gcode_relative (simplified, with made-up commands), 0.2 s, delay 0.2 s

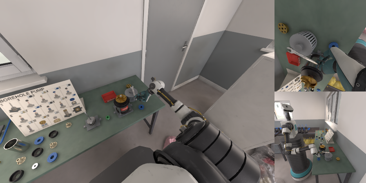R 490 -340 127, 53 82 -22, -4 -23 -97, 0, tips 15 42 124, 24 54 125, 6 54 125, -10 43 56, -22 42 51. Base. Head -35 45. Camera 60 -53 716, 57 -40 -71, -57 -82 0

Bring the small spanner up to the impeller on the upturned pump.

G91 G1 X-30.7 Y33.0 Z16.9 A1.0 B1.2 C0.6 S0.0
